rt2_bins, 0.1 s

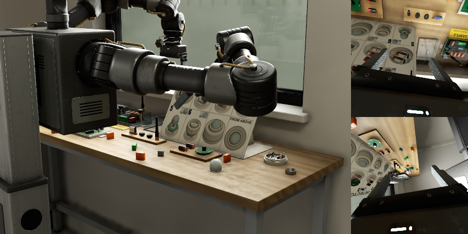R 364 -231 233, -5 75 -66, -100 -8 -1, 110. L 607 152 248, 0 0 -100, 0 100 0, 110. Base. Camera -606 -1326 526, 62 75 -23, 77 -64 -1

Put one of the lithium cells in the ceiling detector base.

0 133 135 122 120 128 128 93 128 128 128 128 128 128 0 128 128 128
